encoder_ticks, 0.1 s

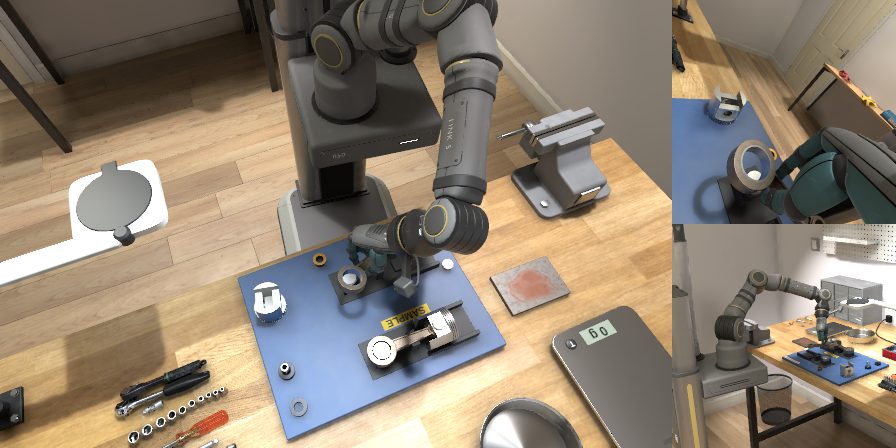R joints -41 52 -57 84 9 83 131, 469 -71 109, 9 -12 -99, -79 -61 0, 7, tips 14 26 104, 13 52 106, 5 38 52. Torso joints 517. Base. Camera 764 -169 766, -50 10 -86, 23 97 -3
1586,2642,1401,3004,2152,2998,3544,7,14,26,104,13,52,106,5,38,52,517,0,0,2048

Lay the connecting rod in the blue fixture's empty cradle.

1629,2681,1411,2955,2213,3079,3637,0,15,41,99,16,36,99,5,38,52,517,0,0,2048
